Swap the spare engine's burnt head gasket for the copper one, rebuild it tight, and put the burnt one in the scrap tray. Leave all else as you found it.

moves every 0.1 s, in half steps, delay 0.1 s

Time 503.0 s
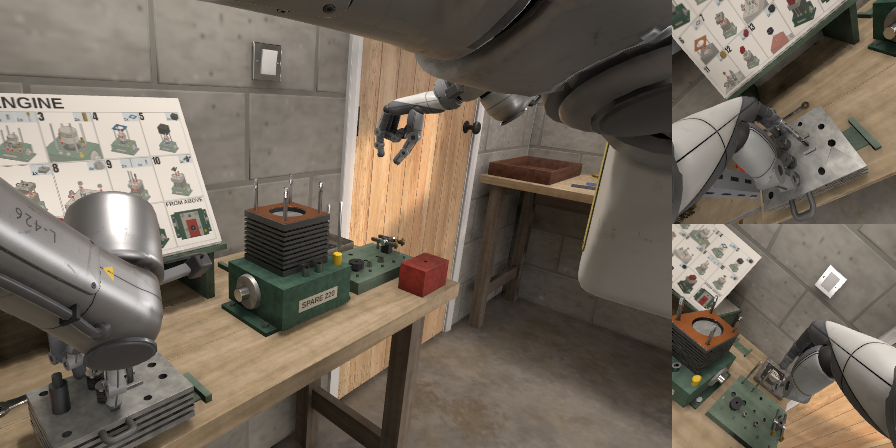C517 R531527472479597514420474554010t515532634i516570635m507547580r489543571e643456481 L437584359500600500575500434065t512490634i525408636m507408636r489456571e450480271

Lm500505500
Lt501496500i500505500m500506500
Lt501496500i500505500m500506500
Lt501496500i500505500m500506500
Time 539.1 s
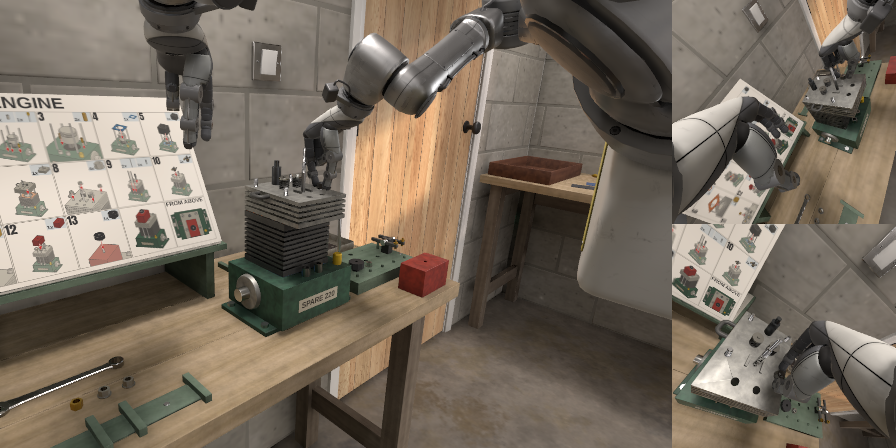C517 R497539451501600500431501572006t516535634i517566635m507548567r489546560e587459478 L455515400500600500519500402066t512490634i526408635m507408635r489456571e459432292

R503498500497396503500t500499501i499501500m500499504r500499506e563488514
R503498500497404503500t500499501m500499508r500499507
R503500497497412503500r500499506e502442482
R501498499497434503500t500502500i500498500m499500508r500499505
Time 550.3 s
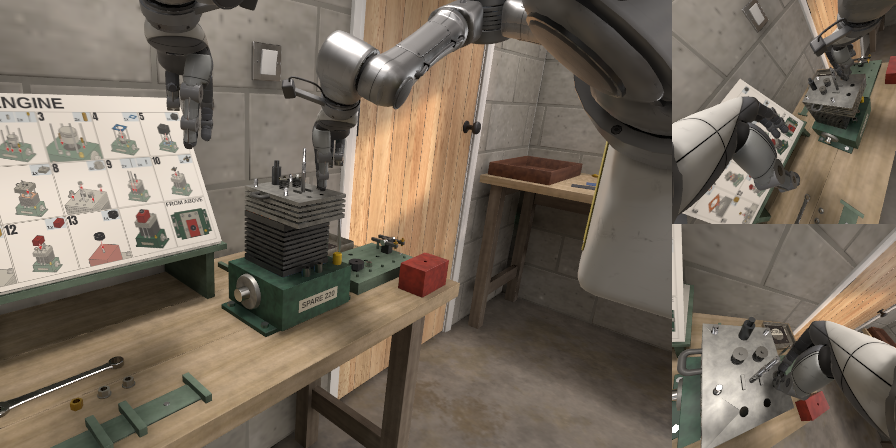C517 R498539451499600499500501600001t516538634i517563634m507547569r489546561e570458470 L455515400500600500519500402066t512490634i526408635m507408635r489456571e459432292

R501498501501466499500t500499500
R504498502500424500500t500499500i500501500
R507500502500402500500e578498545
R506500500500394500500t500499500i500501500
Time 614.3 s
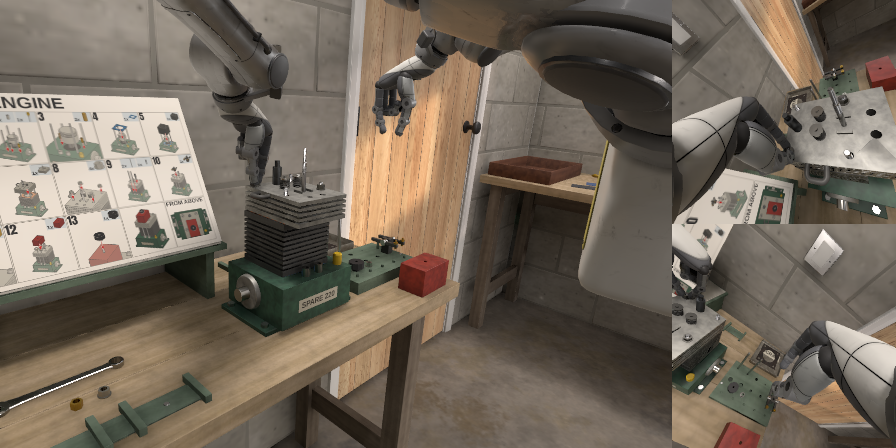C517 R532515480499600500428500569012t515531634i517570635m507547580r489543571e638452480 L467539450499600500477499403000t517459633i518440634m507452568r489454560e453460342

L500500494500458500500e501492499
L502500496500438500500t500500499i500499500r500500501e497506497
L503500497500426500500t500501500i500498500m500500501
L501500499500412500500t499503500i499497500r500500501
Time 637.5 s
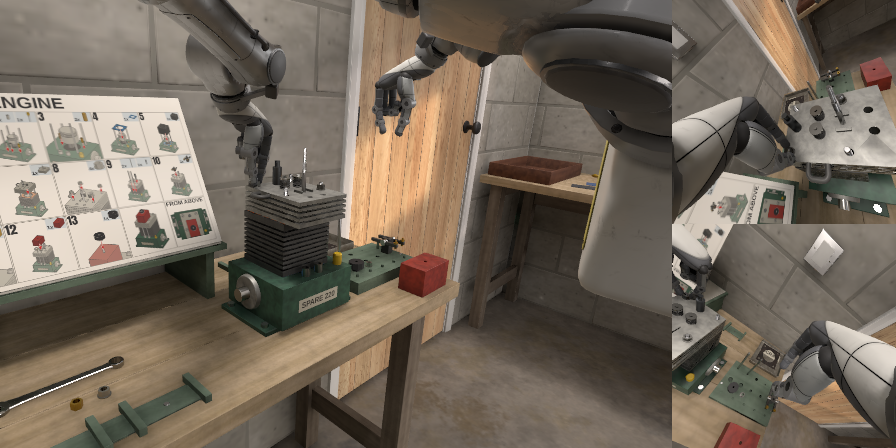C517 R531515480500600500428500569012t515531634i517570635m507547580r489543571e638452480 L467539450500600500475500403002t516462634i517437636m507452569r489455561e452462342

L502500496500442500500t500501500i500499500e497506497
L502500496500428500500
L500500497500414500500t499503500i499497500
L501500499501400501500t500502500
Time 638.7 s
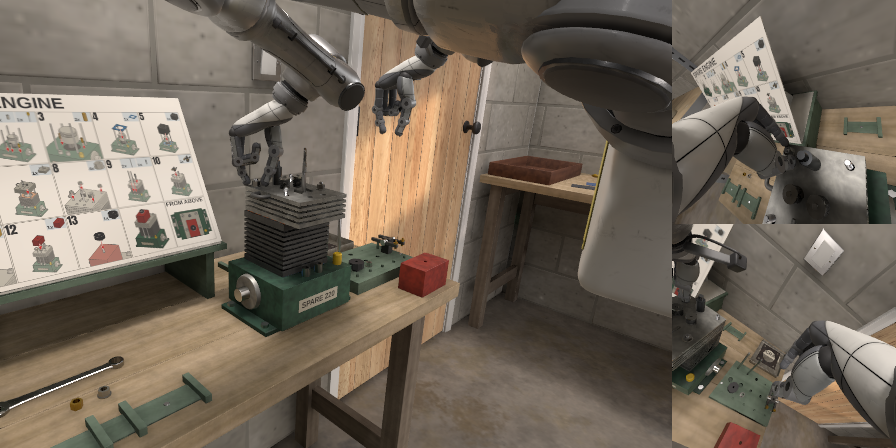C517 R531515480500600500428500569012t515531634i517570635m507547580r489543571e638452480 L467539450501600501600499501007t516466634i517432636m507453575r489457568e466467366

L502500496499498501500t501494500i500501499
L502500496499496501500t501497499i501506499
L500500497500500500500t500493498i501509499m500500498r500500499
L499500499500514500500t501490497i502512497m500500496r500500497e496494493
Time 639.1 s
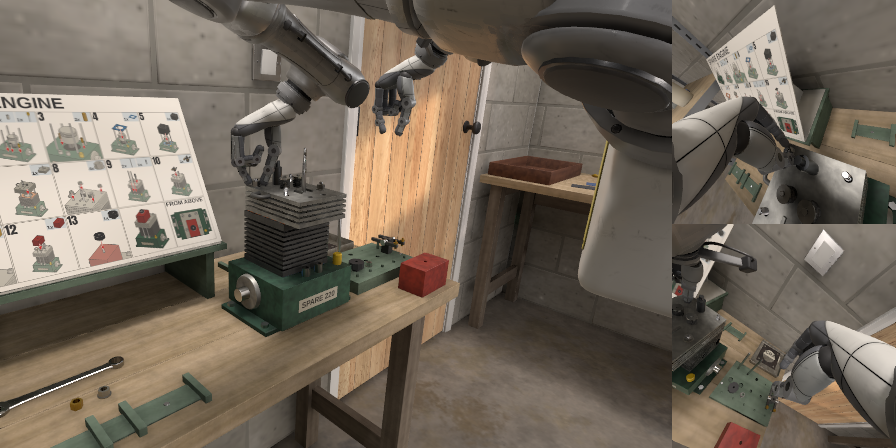C517 R531515480500600500428500569012t515531634i517570635m507547580r489543571e638452480 L467539450500600500600500510003t516463635i517434636m507453580r489457571e468467369

L500500497500552500500t501489496i502512496
L500500497500586500500t501487496i502513496m500500497r500500497
L500500494500602500500t501488496m500500497r500500497e448496425
L499500493501606499500t501488496m500500497r500500497
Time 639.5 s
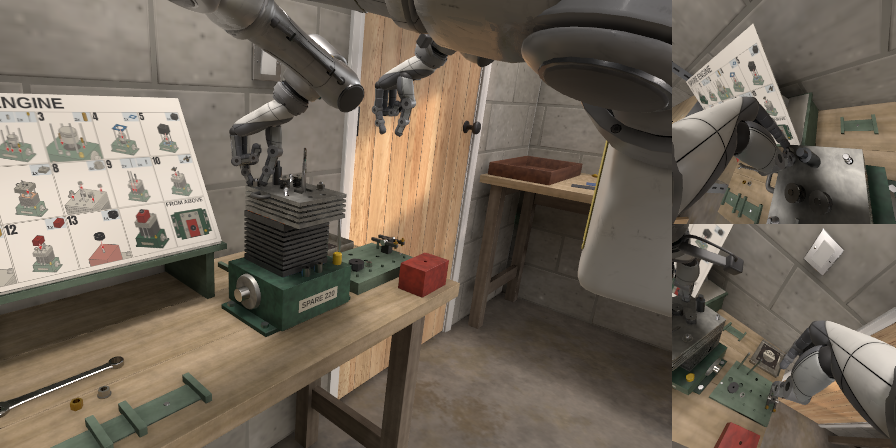C517 R531515480499600500428500569012t515531634i517570635m507547580r489543571e638452480 L467539451500600499597500476001t516462634i517437636m507452576r489457568e463465362

L500500494501606499500t501488496i502511496m500500497r500500497e454504420
L499500496501606499500t501489497i502512496m500500497r500499497
L500500497502608496500e475494441
L500500497502604496500t501489497m500500497r500499497
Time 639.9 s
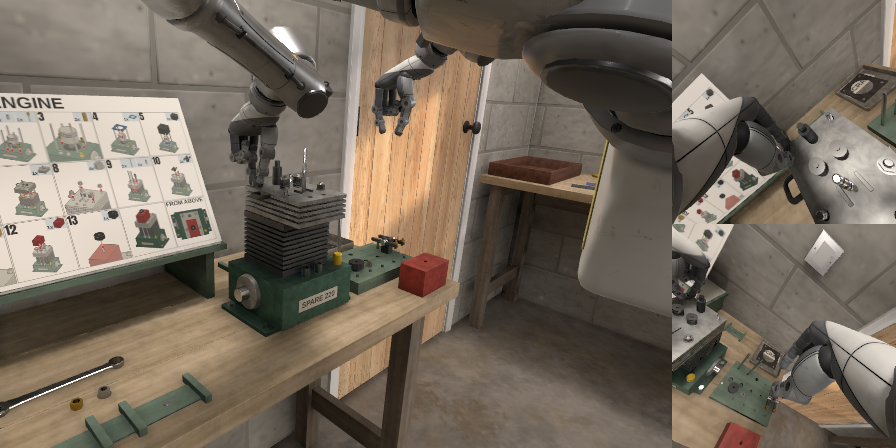C517 R531515480500600500428500569012t515531634i517570635m507547580r489543571e638452480 L467539450499600499554500416001t517462634i517436636m507452572r489456564e454465346

L499502496503590497500e503468489
L497502497501578499500t501489497m500500497r500499498
L499500499501564499500t501493498i502509497m500500499e500514508
Lt500498499i500503499m500500501r500500501
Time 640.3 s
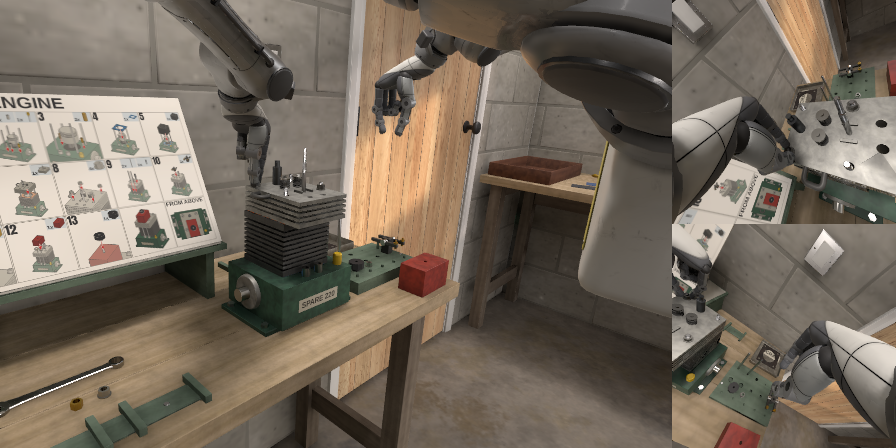C517 R531515480500600500428500569012t515531634i517570635m507547580r489543571e638452480 L467539450499600499490499401000t517461634i517437636m507452569r489455561e453459342

L499500496501502499500t500500499i500499500
L499500496500468500500t500501500
L502500496500442500500i500499500e500498500
L503502497500428500500t500501500i500499500
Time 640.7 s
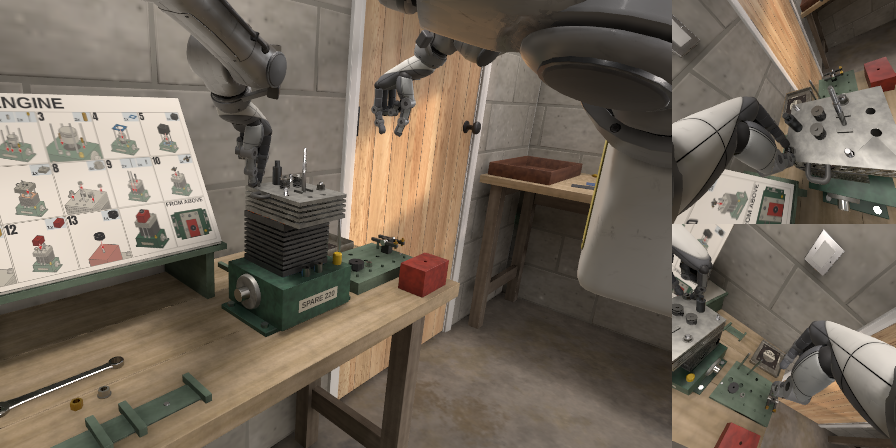C517 R531515480500600500428500569012t515531634i517570635m507547580r489543571e638452480 L467539450500600500485500401003t516463634i517436636m507452570r489455562e453459342

L502502496500414500500t499503500i499496500
L500500497500400500500i499495500
L499500499501394501500i499495500e523514556
L501500501501394501500m500500501
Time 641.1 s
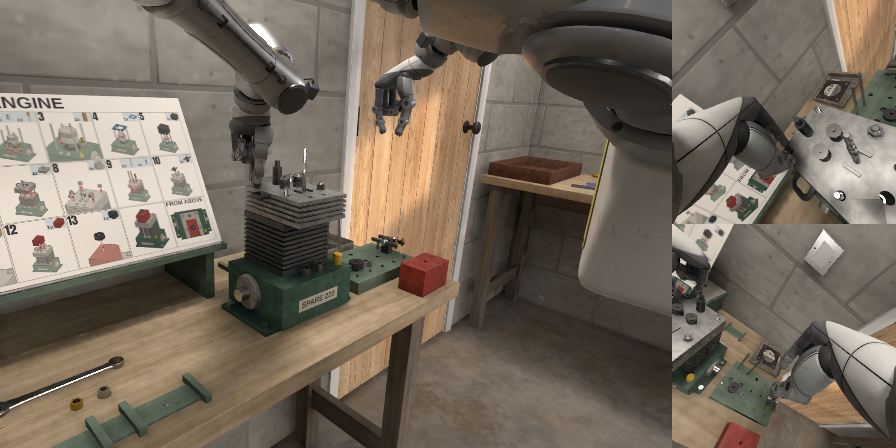C517 R531515480500600500428500569012t515531634i517570635m507547580r489543571e638452480 L467539450501600499544499410007t516466634i517432636m507452570r489455562e453463344

L503498500500394503500i500499500m500501503r500501502e546500583
L503498497500394503500i500501500r500501503
L501498499498394504500m500500502r500501503e560508589
L501498499497404503500t500498500i500503500m499500507r500501508
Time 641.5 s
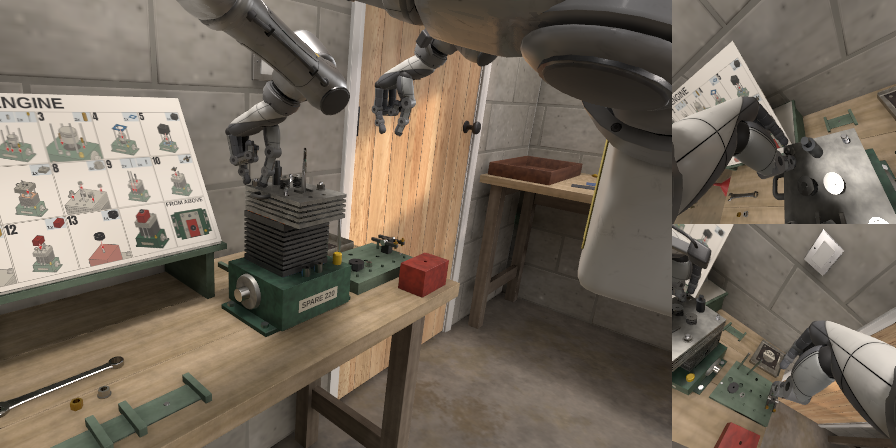C517 R531515480500600500428500569012t515531634i517570635m507547580r489543571e638452480 L467539450501600501594499466009t516466634i516430636m507453573r489456564e461463359

L503498497497446503500t501496500i501506500
Lt501496500i501506500m500500505
L500498494499496501500t500496500i500502499
L502500496500496500500t500500499i500504499
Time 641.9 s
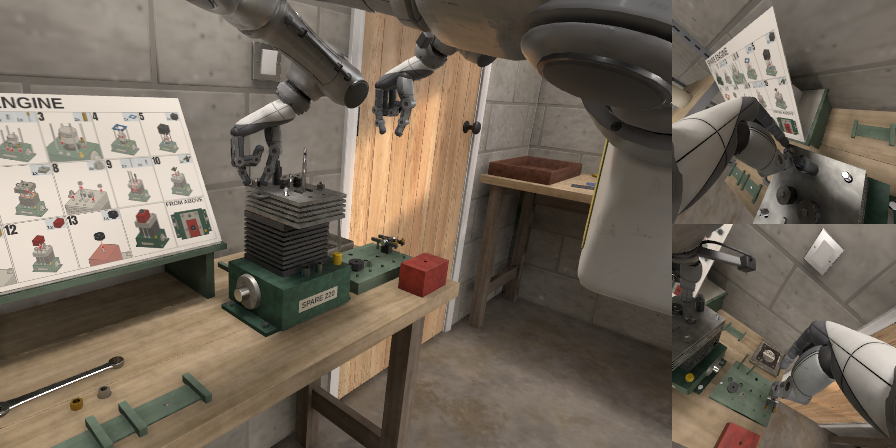C517 R531515480500600500428500569012t515531634i517570635m507547580r489543571e638452480 L467539450500600500600500508004t516464634i517433636m507453580r489457571e468465368

L501500499500500500500t500496499i501508498m500500499r500500499
L501500499500514500500t501493498i502511497m500500497r500500497
L501500499500552500500t501491498i502511497m500500496e475494468
L500500497501576499500t501491497i502512496r500500497
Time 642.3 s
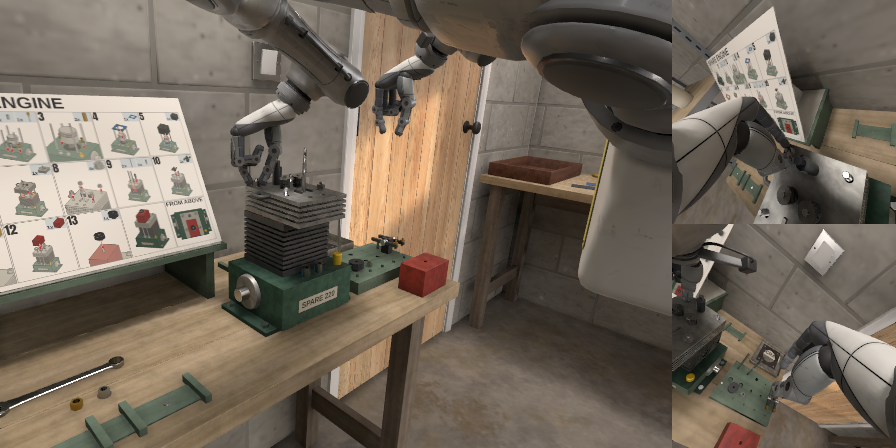C517 R531515480500600500428500569012t515531634i517570635m507547580r489543571e638452480 L467539450500600500600500506001t517462634i517437636m507453579r489457570e468465368

L500500494501556499500t501490497m500500497r500500497
Lt501490497m500500497r500500497
Lt501490497m500500497r500500497
Lt501490497m500500497r500499497
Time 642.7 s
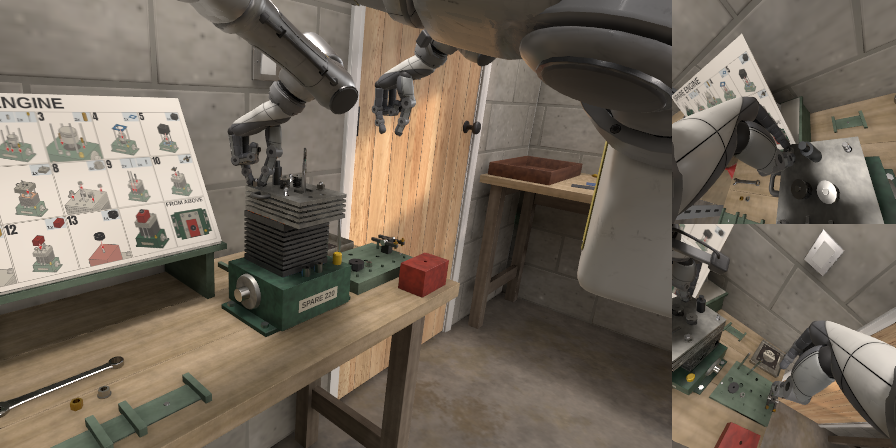C517 R531515480500600500428500569012t515531634i517570635m507547580r489543571e638452480 L467539450500600500595500470001t517462634i517437636m507453575r489457566e462464361

L499498496500510500500
L499500496500548500500t501490497m500500497r500499497e478498465
L499500496501584499500
L497498494501602499500t501490497m500500497r500499498e457504425
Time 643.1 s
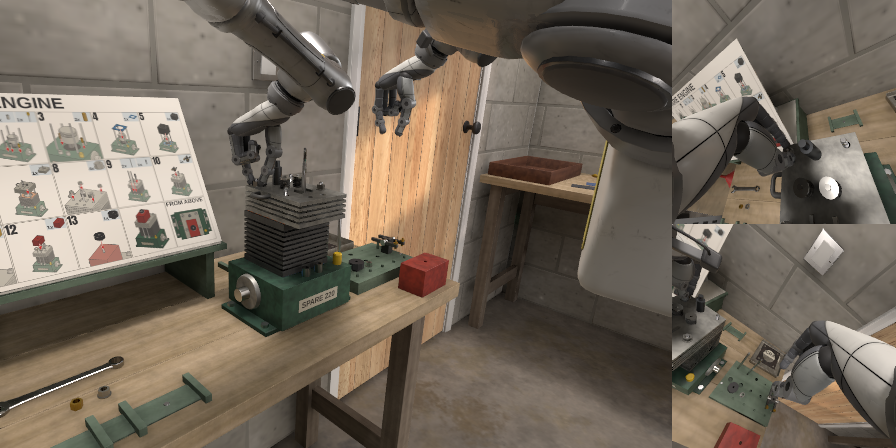C517 R531515480499600500428500569012t515531634i517570635m507547580r489543571e638452480 L467539450500600499590500457001t517462634i517437635m507453571r489456563e460463357

L499498496501606499500
L502500496501606499500t501490497m500499498r499498499e475498444
L502500496501602499500e491478467
L502502496503590497500
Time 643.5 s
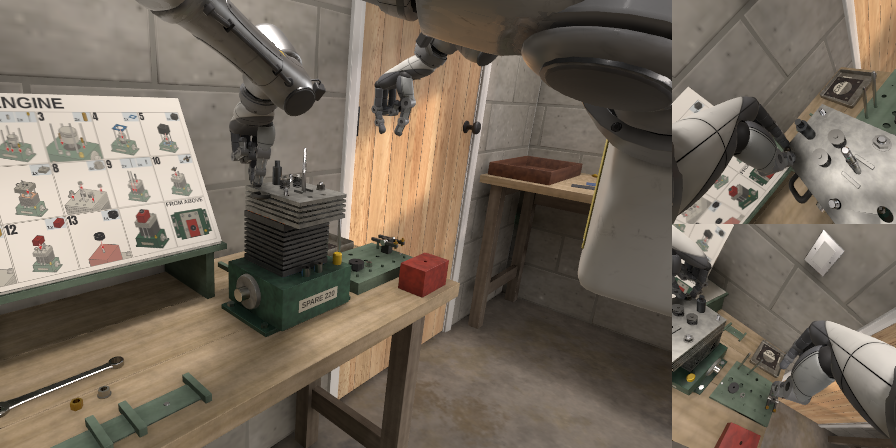C517 R531515480500600500428500569012t515531634i517570635m507547580r489543571e638452480 L467539450499600499537499407002t517462634i517435636m507452568r489454561e453462344

L497500497503576497500
L496500498501564499500
L499500499501540499500
L500500497501516499500
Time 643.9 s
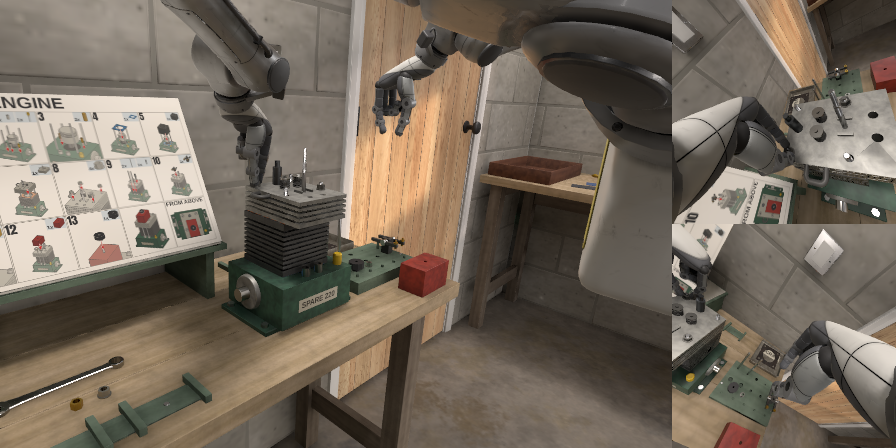C517 R532515480500600500428500569012t515531634i517570635m507547580r489543571e638452480 L467539450499600500480500402001t517461634i517437635m507451568r488453560e454458343

hold
hold
R501522501 Lt500493498i501509498
R500548506t500504499i500495499m500500499 Lt500498499i500503499
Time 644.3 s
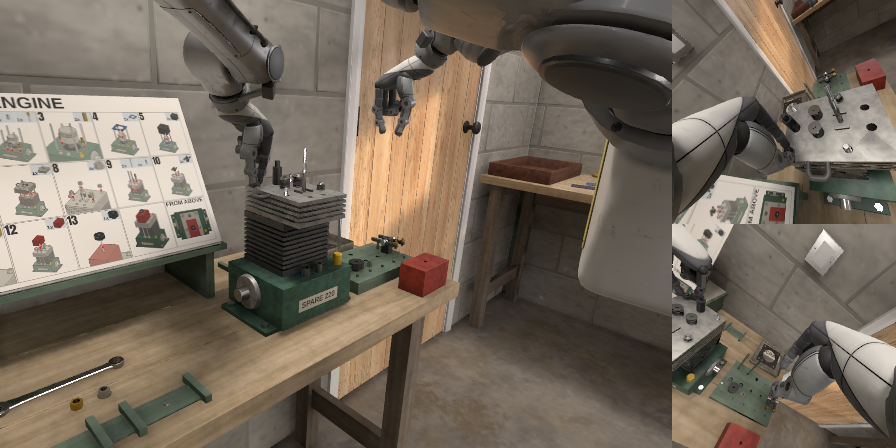C517 R531515480500600500428500569012t515531634i517570635m507547580r489543571e638452480 L467539450500600500473500404001t517461634i517437635m507451568r488453560e453460343

R498576510t500501500i500499500m500499500 L500500497500502500500t500501500i500500499
R498592513e481544515 Li500499500
R500602514 Lt500501500i500499500
R500604514 L502496496
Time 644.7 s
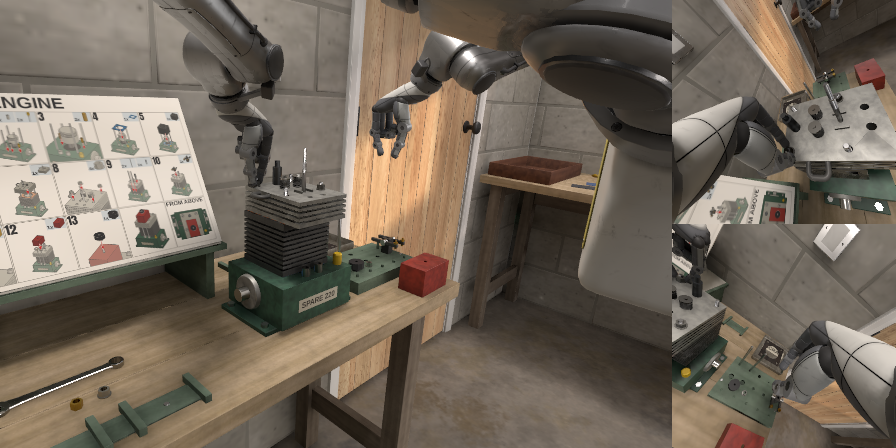C517 R531529482500600500428500569009t516532634i517569635m507547580r489543571e636459483 L467539450500600500472500404003t516463634i517436635m507452568r488453560e453460342

R498606516 L503486497500498500500t500503500i500497500
R498606516e476562512 L501472499t499505500i499494500m500501503r500501503
R500604514 L501458499500500500500m500501505r501503506
R498604513 L502450493500500500500m500503505r501503507
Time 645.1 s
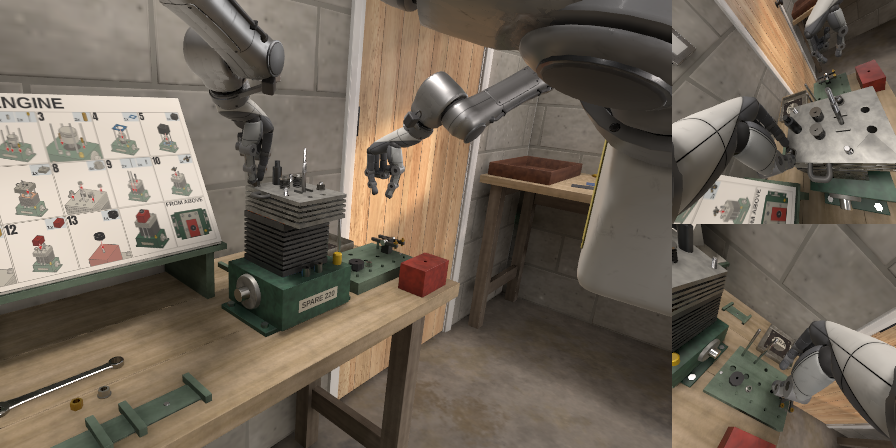C517 R531552486500600500428500569010t515532634i517569635m507547580r489543571e632471486 L467537450500600500473500404008t516466634i517432635m507452568r488454561e453459342

R500600514 L495450472500494500500t500501500m499501507r500501507
R500594511 L489454447500486500500r500500505
R500572508e482546501 L482460423500480500500i500501500
R498548504e482532501 L478470407499476499500m500500503
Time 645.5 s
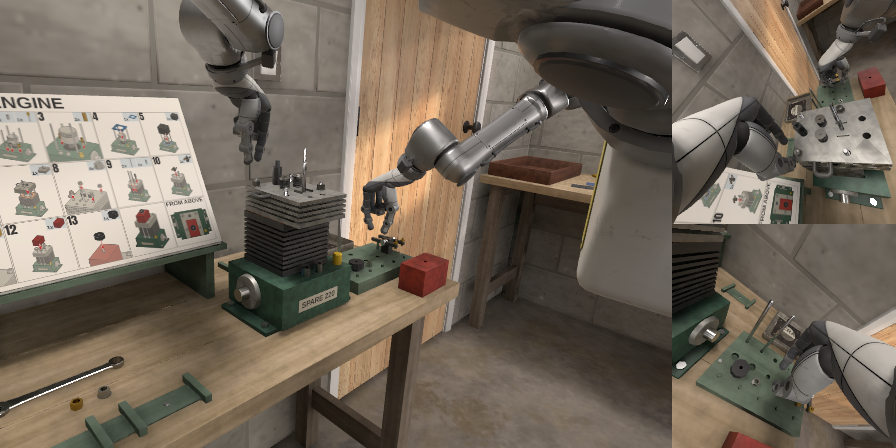C517 R530574490500600500428500569010t515532634i517569635m507547580r489543571e629485487 L466527445500600500477500403011t515468634i516428636m507454576r489456570e453452335

R499524501e492522500 L477474400499474499500
L477478400499474499500m500499502
L479474402500474500500
L479478402497474500500m500499501
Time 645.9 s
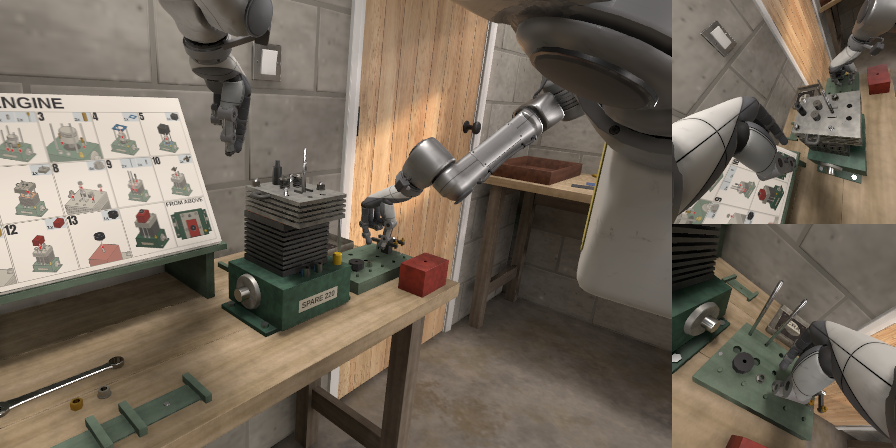C517 R530580490500600500428500569010t515532634i517569635m507547580r489543571e628490487 L461521426500600501496501400011t515469634i516429636m507454579r489456571e451445315

L478476407499476499500e508486413
L480478415499478499500
L486484433497482500500
L491490453497488500500
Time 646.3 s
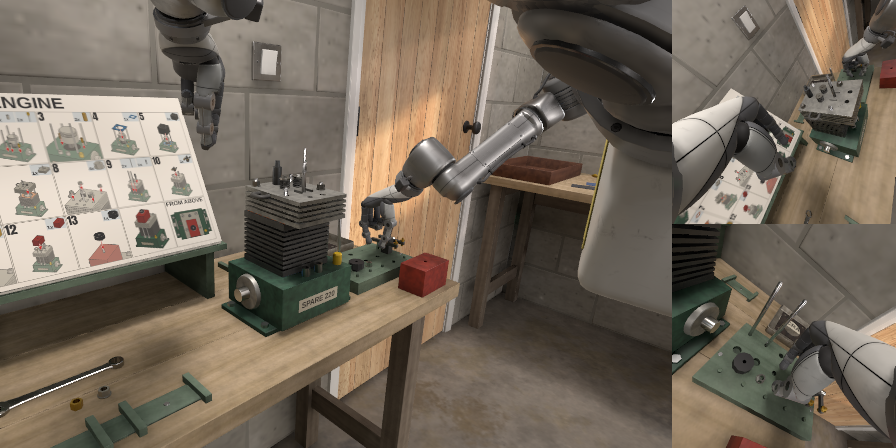C517 R530580490500600500428500569010t515532634i517569635m507547580r489543571e628490487 L456516406500600501514501401011t515469634i516429636m507453580r489456571e453443295

L495494477
hold
hold
hold
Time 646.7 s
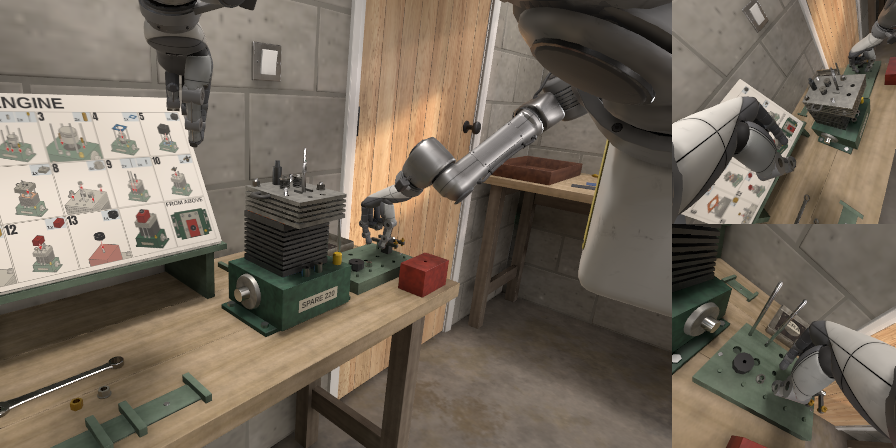C517 R530581490500600500428500569010t515532634i517569635m507547580r489543571e628490487 L455515400500600500519500402011t515469634i516429636m507453580r489456571e454443289

R496512493
R489526488
R488532487
R490528490
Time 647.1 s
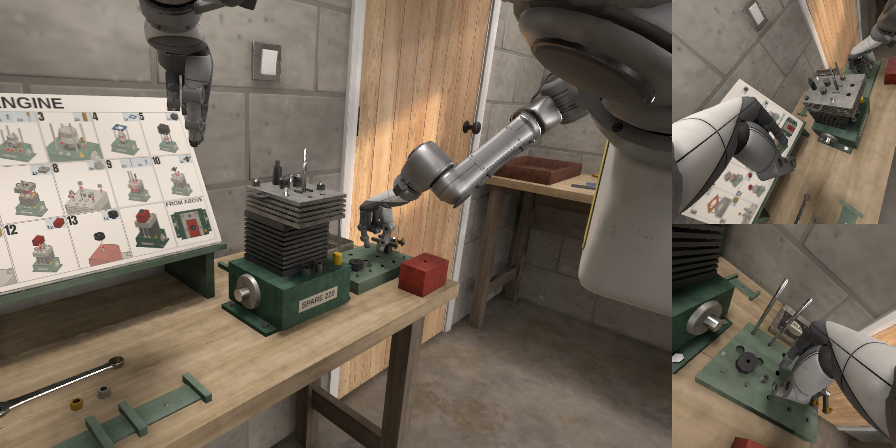C517 R529583489500600500428500569010t515532634i517569635m507547580r489543571e626492487 L455515400500600500519500402011t515469634i516429636m507453580r489456571e454443289

R496524493
R499522496
R500520497500500500500
R501518499
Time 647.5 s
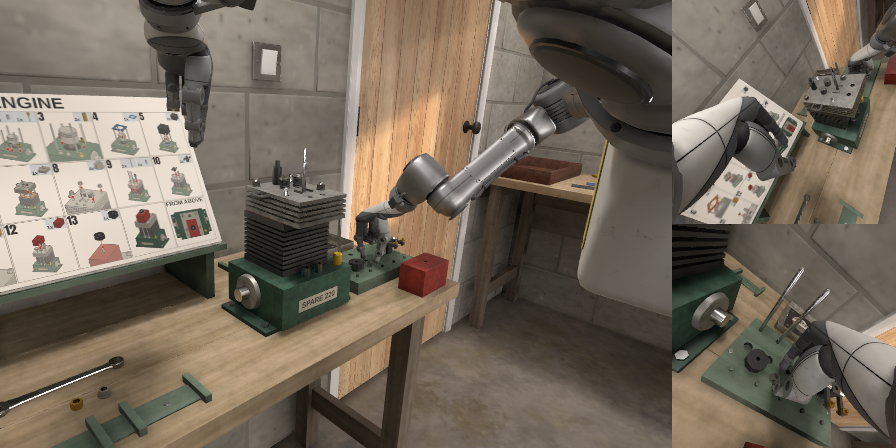C517 R527589488500600500428500569010t515532634i517569635m507547580r489543571e624497487 L455515400500600500519500402011t515469634i516429636m507453580r489456571e454443289

R501510499
R501502499
hold
Ri499501500
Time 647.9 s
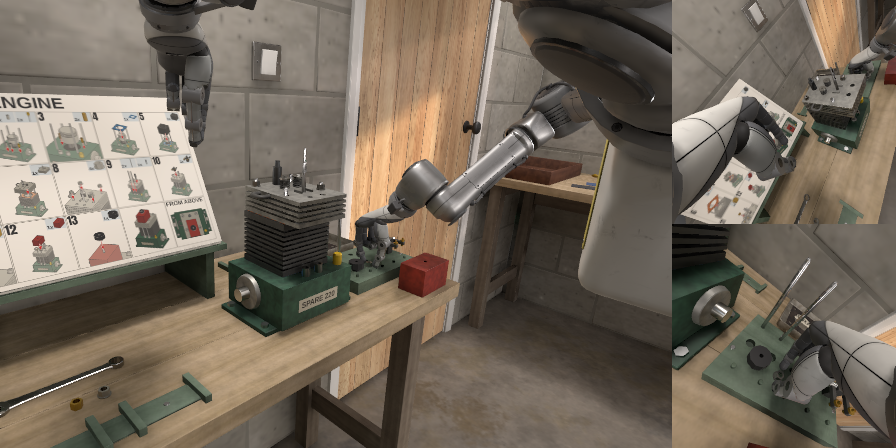C517 R527592488500600500428500569010t515532634i516569635m507547580r489543571e623499486 L455515400500600500519500402011t515469634i516429636m507453580r489456571e454443289

Rt500501500i499499500
R501500499500502500500t501504500i500496500
R501500499500504500500
R501502499500502500500t501504500i501495500
R501502499500498500500t501504500i501495500
Ri501494500
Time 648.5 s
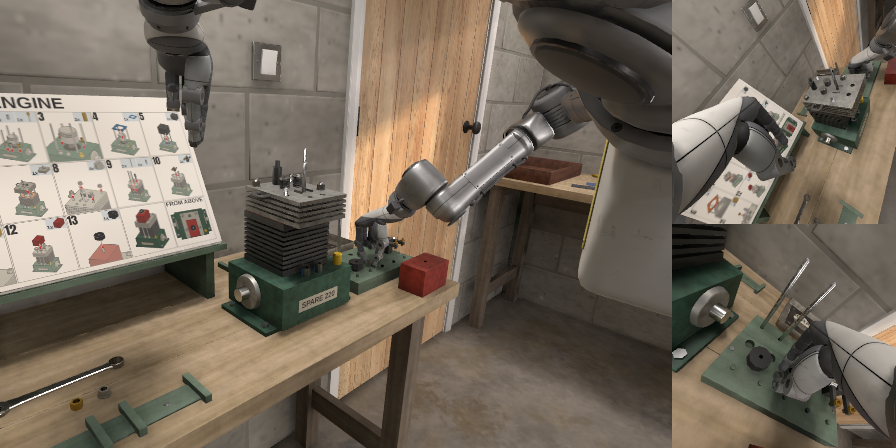C517 R527592488499600500429499570003t516536634i517566636m507546580r489543571e623500486 L455515400500600500519500402011t515469634i516429636m507453580r489456571e454443289

R503502497499502499500t501504500i501493499
R503502497499502499500t500502499i501495498
R503502497500498500500t500506498i501491497m500500498r500500498e493496501
Rt501511496i502488496m500500496r500500497
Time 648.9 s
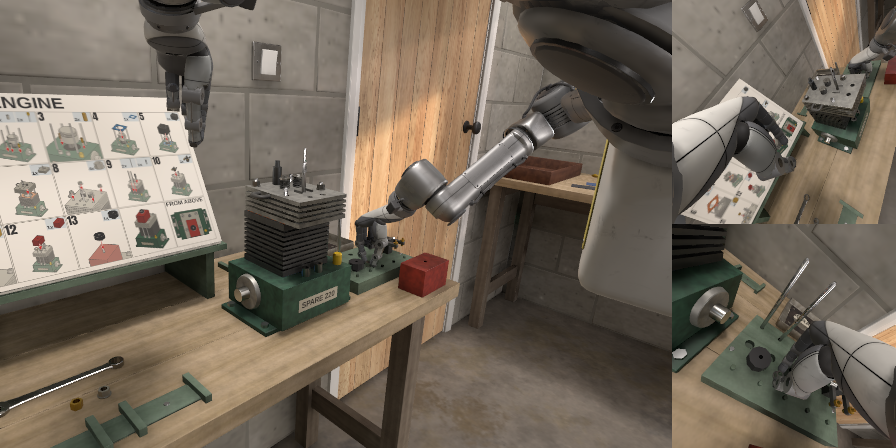C517 R527592488500600500429500570001t516537634i517563636m507547580r489543571e623499486 L455515400500600500519500402011t515469634i516429636m507453580r489456571e454443289

Rt501511496r500500497
Rt501512496m500500497r500500497
Rt501511497m500500497r500500497
Rt501510497m500500497r500500497
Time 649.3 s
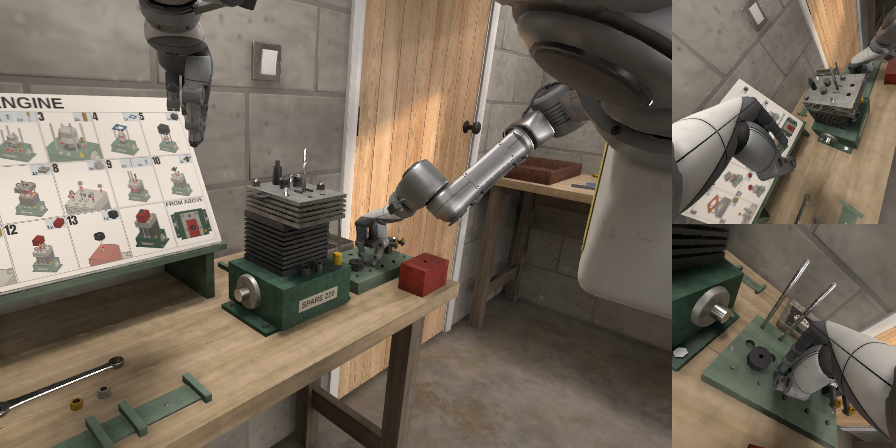C517 R527592488499600500428499569000t517539634i518563636m507547576r489543567e623499486 L455515400500600500519500402011t515469634i516429636m507453580r489456571e454443289

R503496497t501510497m500500497r500501497
R503488497t501511497m500500497r500501497
R501478499
R501472499t501511497m500500497r500501498
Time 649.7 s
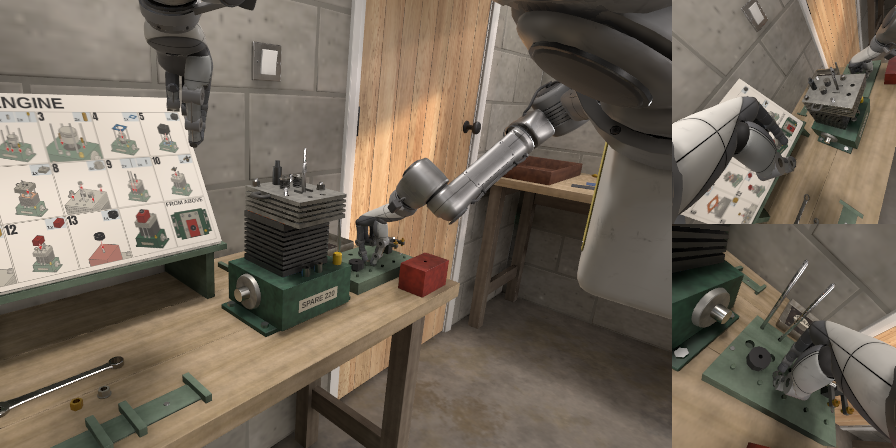C517 R527590488499600500428500569000t517538634i518563636m507547572r489544563e623498486 L455515400500600500519500402011t515469634i516429636m507453580r489456571e454443289

R501470499
R500472500
R501482499t501511497i501488496m500501498r499501499
R501492499
